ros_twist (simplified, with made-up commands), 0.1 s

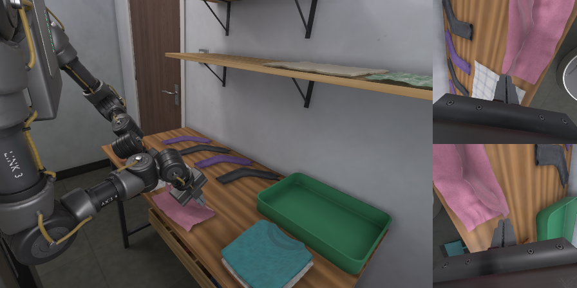R 467 -109 89, 52 11 -85, 83 18 53, 2. L 396 86 89, 56 12 -82, -80 -17 -58, 1. Base. Camera 183 -663 585, 47 78 -41, 87 -49 5

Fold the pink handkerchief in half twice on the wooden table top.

right_twist: {linear: {x: 0.000, y: 0.000, z: 0.000}, angular: {x: 0.00, y: 0.00, z: 0.00}}
right_gripper: {position: 0.000}
left_twist: {linear: {x: 0.037, y: 0.030, z: 0.013}, angular: {x: -0.03, y: 0.12, z: -0.08}}
left_gripper: {position: 0.000}
cmd_vel: {linear: {x: 0.000, y: 0.000}, angular: {z: 0.00}}
